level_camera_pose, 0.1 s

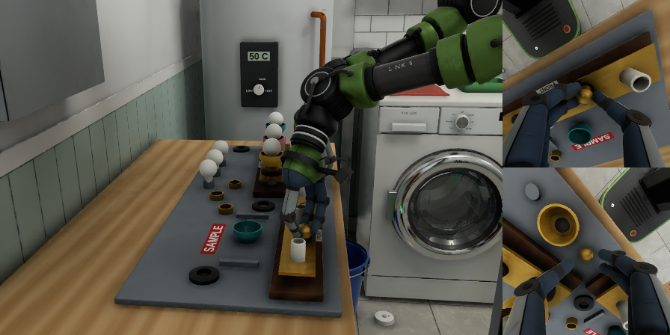R 134 406 1125, 0 100 0, 70 0 -71, 36, tips 0 -27 145, 12 26 147, -12 26 146. L 86 393 801, 1 100 0, -64 0 -77, 15, tips 0 17 145, 12 -16 145, -12 -15 146. Base. Camera 470, 0 33 94, 100 1 0
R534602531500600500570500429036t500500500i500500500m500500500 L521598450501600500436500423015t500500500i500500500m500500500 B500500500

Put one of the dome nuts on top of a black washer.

L522598450500600500406500465000t500491497i500508497m500507498
